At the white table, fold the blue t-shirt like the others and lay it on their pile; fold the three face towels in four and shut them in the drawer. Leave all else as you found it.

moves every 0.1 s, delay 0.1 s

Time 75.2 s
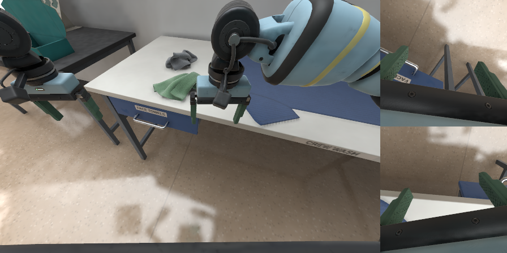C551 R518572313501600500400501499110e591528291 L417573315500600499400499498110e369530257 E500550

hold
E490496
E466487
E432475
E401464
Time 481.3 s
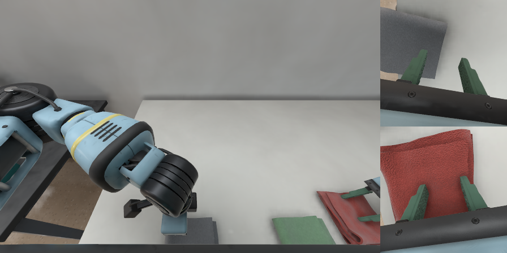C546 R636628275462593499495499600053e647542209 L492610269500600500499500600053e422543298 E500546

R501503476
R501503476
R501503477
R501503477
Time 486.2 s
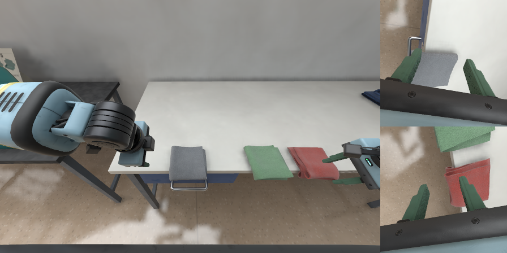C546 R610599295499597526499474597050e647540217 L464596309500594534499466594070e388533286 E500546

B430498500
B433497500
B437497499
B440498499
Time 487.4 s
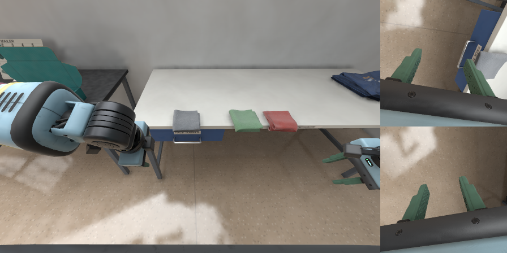C546 R610599295499597526499474597050e647540214 L464596309500594534499466594070e389533283 E500546

hold
hold
hold
hold
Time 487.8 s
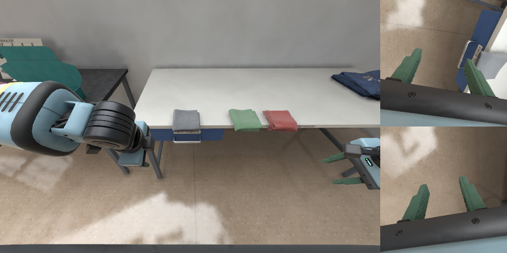C546 R610599295499597526499474597050e647540213 L464596308500594534499466594070e389533282 E500546

hold
hold
hold
R500501500 L500501500
R500506500e500501501 L500506500e499518502
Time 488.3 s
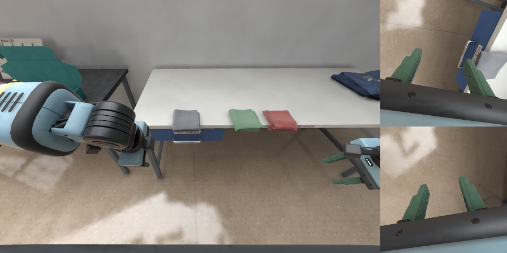C546 R610599295499597526499474597050e647540213 L464596308500594534499466594070e389533282 E500546

R500514499499500500500e499503502 L500514499499500500500e498535504
R500521499e499507502 L500522499e498545505
R499525499e499508502 L500526500e499547505
R500521501e498507501 L500521501e499540504
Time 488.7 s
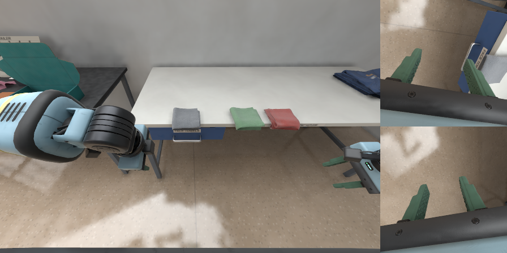C546 R610600293499597525499475597050e647536212 L464598306500594533499467594070e388540282 E500546

R500521500e498510501 L500521500e500537503
R500518500e498511501 L500518500e500532503
R500520500e498510501 L500520500e501533503
R500520500e498510501 L500520500e501533503
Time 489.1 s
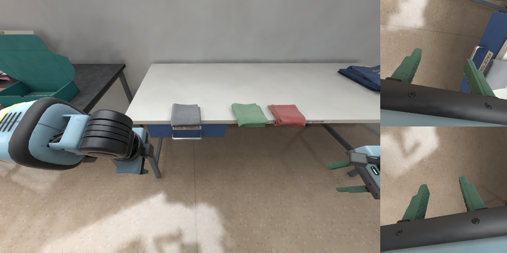C546 R610600290499597525499475597050e646531209 L464597303500594534499466594070e388547280 E500546

R500521500e498510502 L501521500e501535503
R500519501e498509502 L500520500e501533502
R500519500e498508502 L500520500e501532502
R500519500e497507502 L500519500e502532502
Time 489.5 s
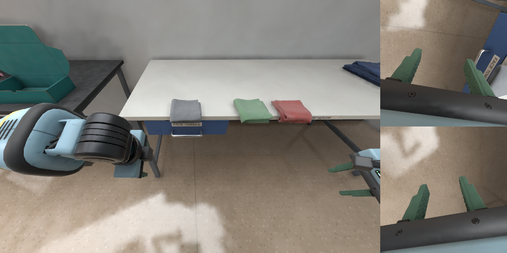C546 R610599288499597525499475597050e646526208 L464597301500594534499466594070e388552279 E500546

R500519500e497506502 L500519500e502533502
R500516501e496504502 L500516500e503533503
R500510501501500500500e495500500 L500509501501500500500e504528503
R500503500e496496499 Le503516501
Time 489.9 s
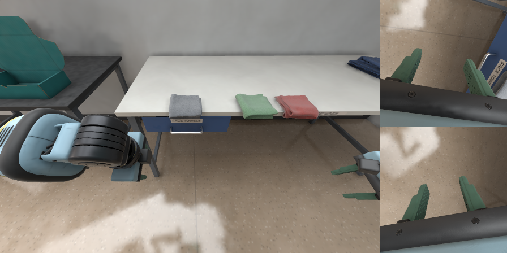C546 R610598285499597525499475597050e644520207 L464595298500594534499466594070e389558277 E500546

hold
hold
hold
R500501500
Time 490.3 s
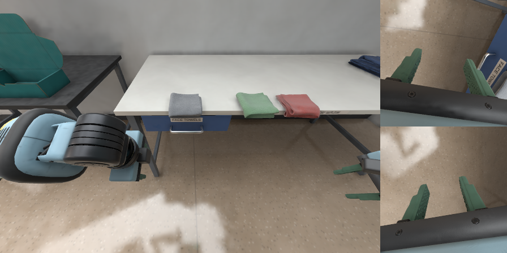C546 R610597285499597526499474597050e643518206 L464594298500594534499466594070e390561277 E500546

L503501504502500500503
L510502513507500500500e508490507
L517503522511500500500e512491510
L519502526513500500500e516499510
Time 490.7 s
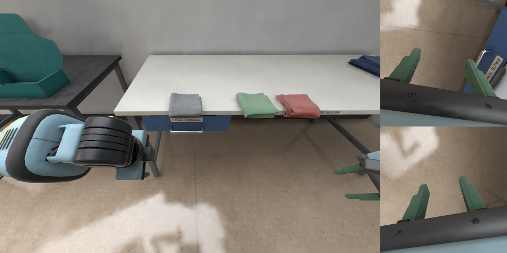C546 R610597285499597526499474597050e643518206 L467595302499591541499459591073e391559279 E500546

L519502526514500500505e518503510
L518502525514500500500
L519502526514500500500
L519502525514499500500
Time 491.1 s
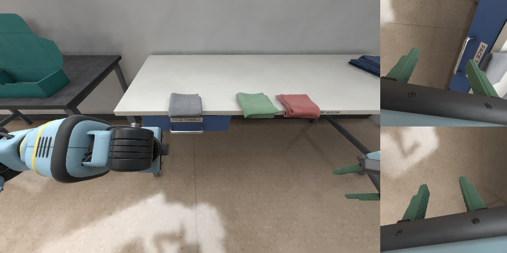C546 R610597285499597526499474597050e643518206 L475596313499581558499442581078e398559283 E500546

L519502525514499500504
L519501525514500500500
L519501525514500500503
L519501525514500500500
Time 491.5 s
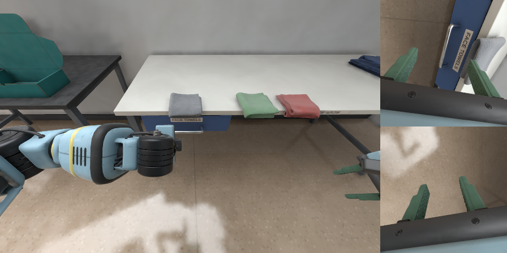C546 R610597285499597526499474597050e643518206 L484596326498566575499425566085e409562287 E500546

L517501524512500500500
L512501524508500500500e512499504
L508501525505500500500e508497503
L507501525504501500500e507499502
